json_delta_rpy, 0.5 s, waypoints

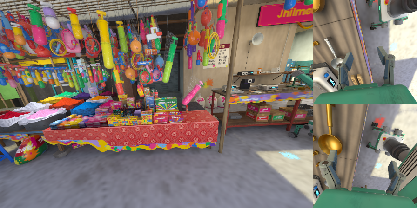R 371 -77 394, 0 0 -100, -100 0 0, 116. L 370 132 395, -1 0 -100, -100 0 1, 64. Base. Camera -1539 2640 829, 95 5 -31, 2 -100 -8

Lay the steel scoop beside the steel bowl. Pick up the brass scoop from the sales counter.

{"right": {"position": {"x": -0.3, "y": 1.1, "z": 0.2}, "rotation": {"roll": -0.2, "pitch": 0.0, "yaw": 0.0}}, "left": {"position": {"x": -0.3, "y": 1.0, "z": 0.0}, "rotation": {"roll": -0.2, "pitch": -0.1, "yaw": 0.0}}, "base": {"forward": 12.2, "left": -25.7, "turn_left": 0.0}}
